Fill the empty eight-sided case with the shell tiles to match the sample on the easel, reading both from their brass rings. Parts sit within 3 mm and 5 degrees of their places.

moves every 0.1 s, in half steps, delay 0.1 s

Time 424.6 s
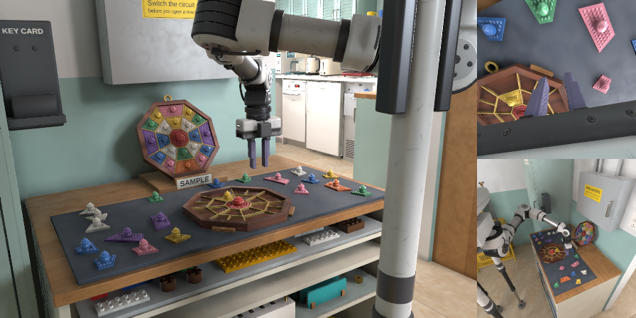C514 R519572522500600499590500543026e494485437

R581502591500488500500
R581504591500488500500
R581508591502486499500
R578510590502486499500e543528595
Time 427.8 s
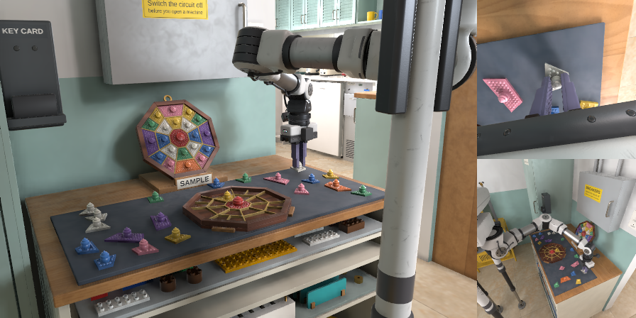C514 R545579552500600500582500557016e509495474

R468454464500510500500
R449458442498514501500
R428470418498520501500
R418482405499524498500
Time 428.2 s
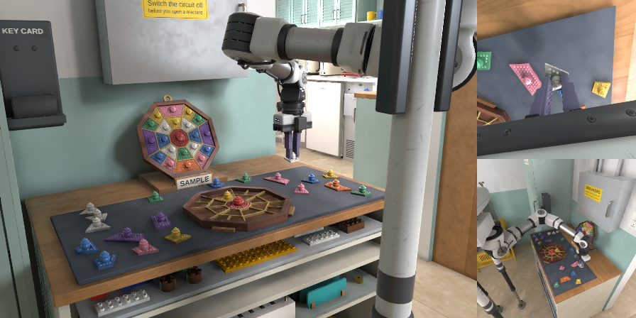C514 R534572539499600500588501547016e502488461

R413492399499524498500
R413494399500524500500
R415498398498526501500
R413500399498526501500
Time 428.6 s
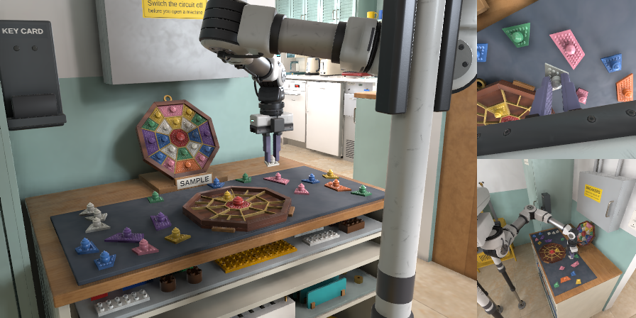C514 R518570521500600500595500533016e494485438

R412502397500524500500
R412506397500524500500
R412508397499524498500
R414510403497524499500
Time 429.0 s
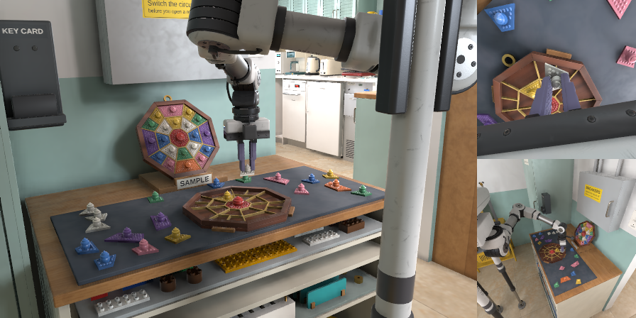C514 R500571500500600500599500516016e493484414

R425510411498522501500
R438512427500518500500
R458518451500512500500
R475526474500508500500
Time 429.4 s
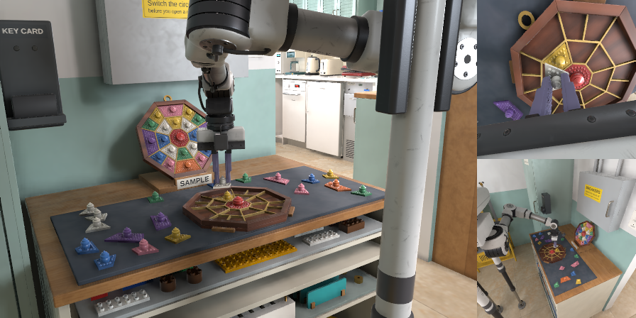C514 R487574485501600500600500503016e494485400

R489532490
R496532495
R500520500
hold
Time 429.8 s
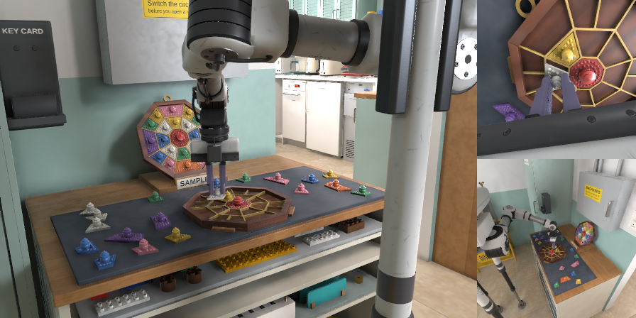C514 R486580483500600499600500501016e494488399

hold
R500500500
hold
R500508500
R500514500
R500518500498500501500
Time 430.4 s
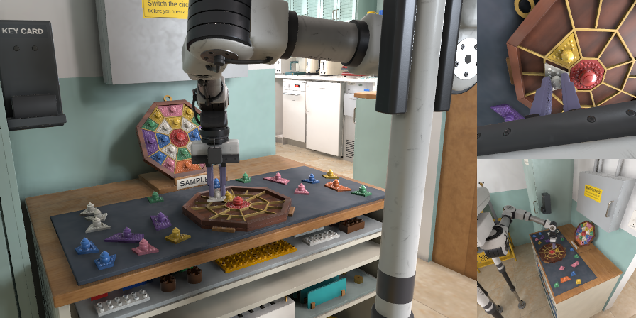C514 R486581483500600499600500501016e494489400

R500516500
hold
hold
hold
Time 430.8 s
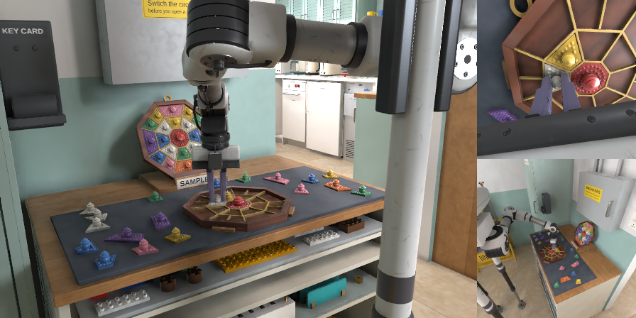C514 R486583483500600499600500501016e493490401

R500502500
R500504500500500500510
hold
hold
hold
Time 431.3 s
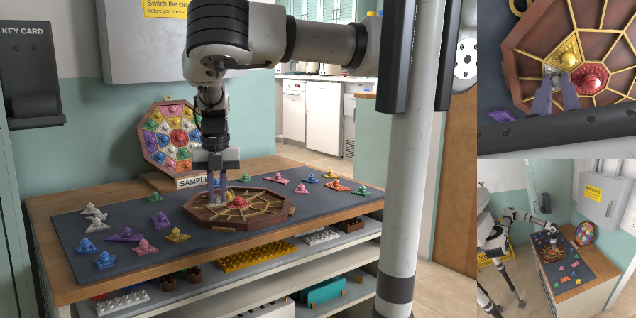C514 R486584483500600499600500501025e493490401

hold
hold
R500482500
R500464500
R501454506
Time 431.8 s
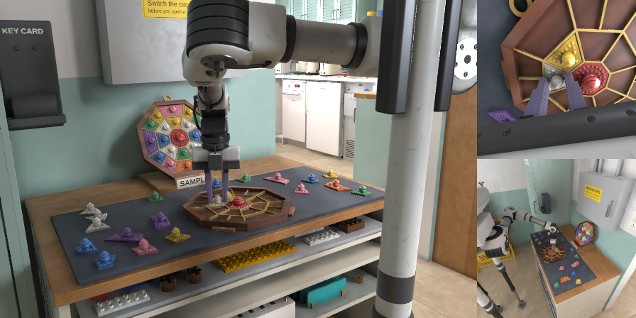C514 R486582483500600499600500501026e494488400

R500456520
R497470543500502500500
R495482566500506500500
R495492590500508500500
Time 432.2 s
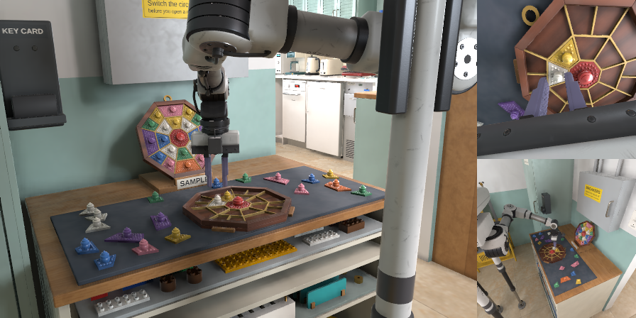C514 R485574491500600499600500499026e493486406

R493494606500508500500
R495500614500508500500
R494504613502508499500
R494506599502508499500
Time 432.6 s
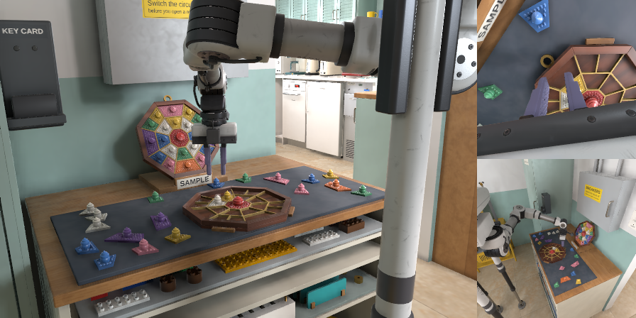C514 R484574513500600499600500494026e492490427

R493508582501506502500
R497510556501504502500
R497512532
R499520512
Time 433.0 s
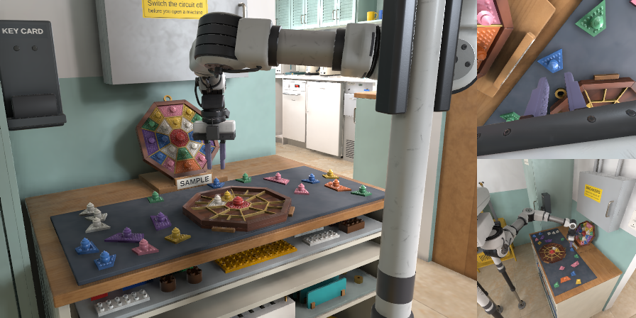C514 R484575525500600498600500491026e493493440

R499526503
R498520501
R498508501
hold
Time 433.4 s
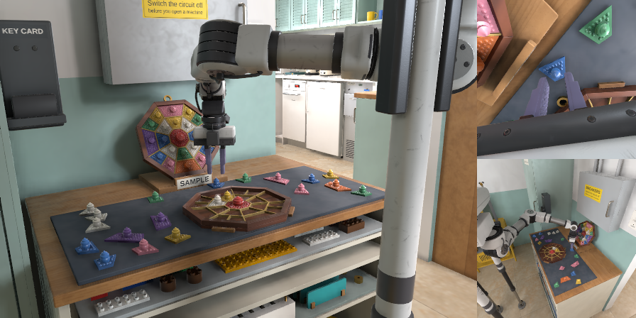C514 R483579526500600499600500491026e494495441

hold
R499514498500502500500
R499528498500504500500
R499536498500504500500
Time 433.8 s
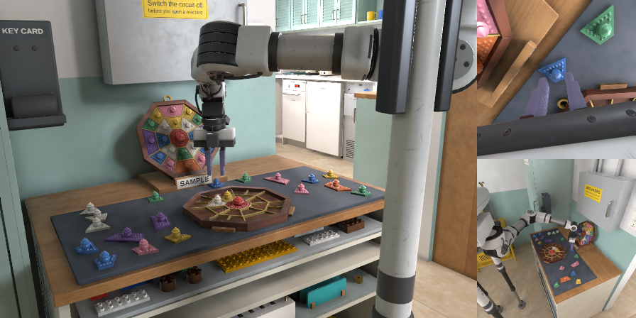C514 R483583526500600499599500489026e493497441

R500530500
R500518500
R500508500
hold
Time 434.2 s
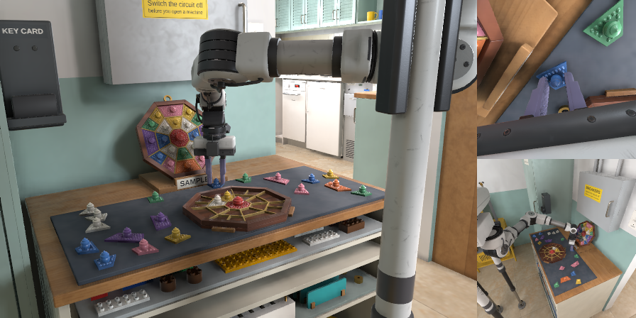C514 R483586526500600499599500488026e494499441

R500500500500500500475
hold
hold
hold
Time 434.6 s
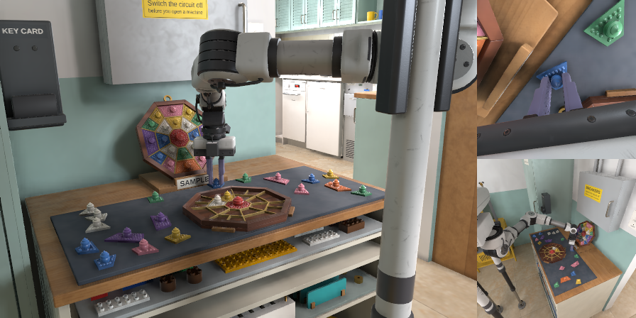C514 R483586526500600499599500488016e494499441

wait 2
R500482500
R500464500
R500452496500494500500
R501454487500486500500
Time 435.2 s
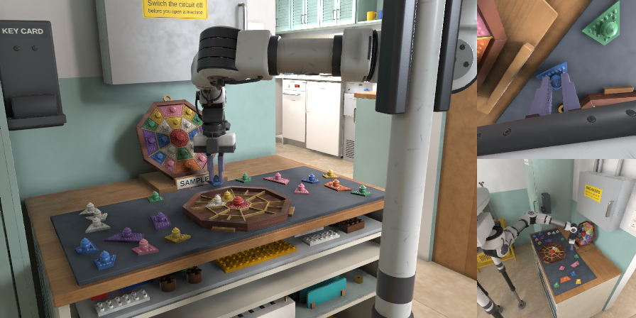C514 R483580526499600499599500490016e493496440

R502456471500470500500
R504460456500454500500e494472452
R505472438500436500500
R505484430500424500500
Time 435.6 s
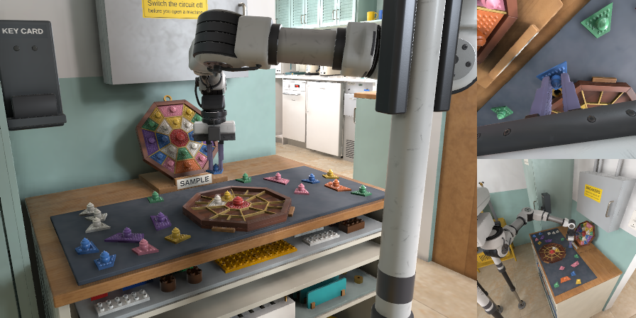C514 R484572518499600499598501520016e492490431

R507494422499418498500
R507496422499416498500
R507498422500416500500
R507500424498418501500
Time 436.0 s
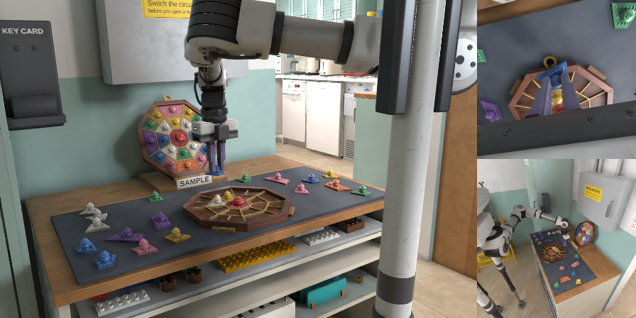C514 R485571504500600500575501566016e493484416

R507502424497418499500
R505504423499418498500
R505506423500416500500e514482434
R507508424500418500500
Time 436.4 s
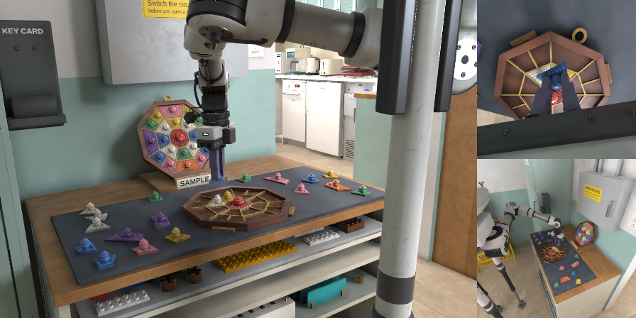C514 R486572488500600499527501596016e495479403

R507508433498428501500
R503508444498440501500
R503516463500460500500
R502526479500478500500
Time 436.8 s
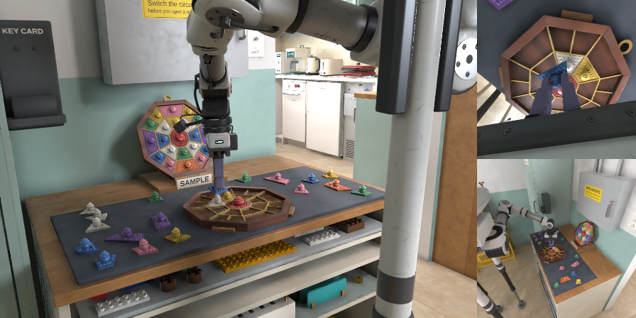C514 R487573475499600499479501598016e498476394

R500532491500490500500
R499530498
R500520500
hold
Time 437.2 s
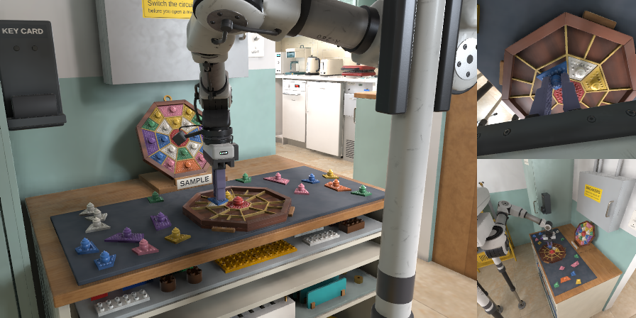C514 R488580474500600499473501596016e497479394

hold
R500500500
hold
R499508498
R499514498
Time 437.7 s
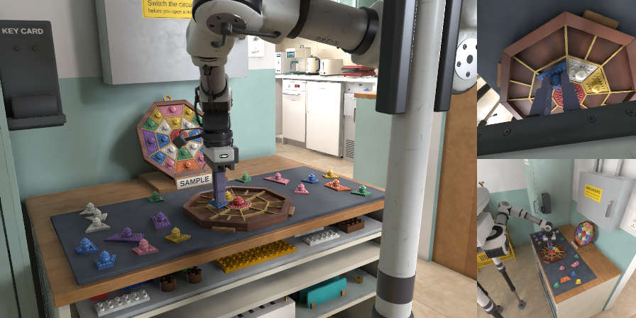C514 R488580474500600499473501596016e497479394

R500518500502500499500
R498516501
R500510500
hold
